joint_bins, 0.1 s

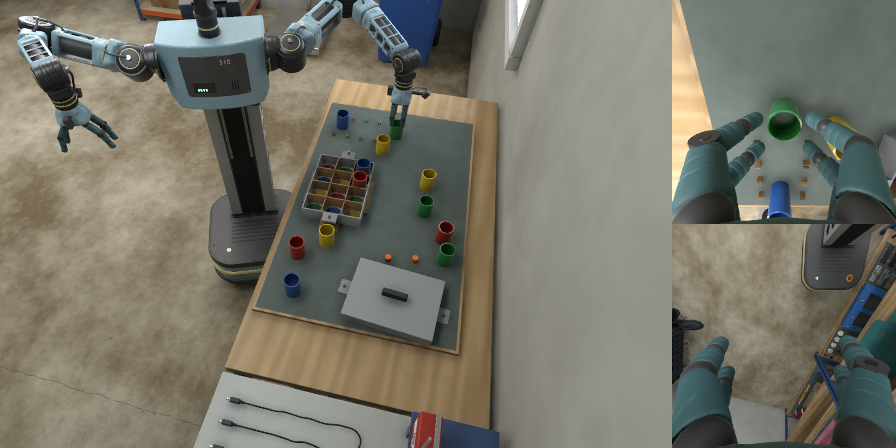R joints 48 112 -28 132 -65 96 119, 295 -370 232, 0 0 -100, 0 100 0, 112, tips 19 -66 131, 19 66 131, -19 66 131, -19 -66 131. L joints 68 140 -87 114 -79 73 -47, 141 591 98, 0 0 -100, 94 -35 0, 43, tips 19 30 131, 19 -29 131, -19 -30 131, -19 30 131. Torso joints 693. Base. Camera 1359 204 1135, -60 8 -80, 13 99 1

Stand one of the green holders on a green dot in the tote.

128 128 128 128 128 128 128 255 128 128 128 128 128 128 128 128 128 128 128 128 128 126 126 127 127 126 129 78 128 128 128 128 128 128 128 128 128 128 128 128 128 128 128 128
